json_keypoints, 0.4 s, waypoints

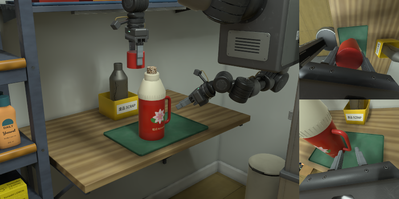R 436 -72 130, 78 26 -57, 32 -95 0, 36. L 498 133 345, 0 0 -100, 91 -42 0, 63. Base. Camera -329 975 588, 63 -70 -32, -74 -67 0
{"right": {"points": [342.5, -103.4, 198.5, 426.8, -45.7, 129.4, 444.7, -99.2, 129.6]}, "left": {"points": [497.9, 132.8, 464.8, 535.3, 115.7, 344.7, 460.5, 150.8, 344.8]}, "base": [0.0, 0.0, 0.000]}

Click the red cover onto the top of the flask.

{"right": {"points": [342.1, -102.8, 198.6, 426.3, -45.1, 129.6, 444.3, -98.5, 129.8]}, "left": {"points": [500.4, 40.2, 464.4, 534.2, 24.3, 344.5, 467.2, 55.7, 344.3]}}
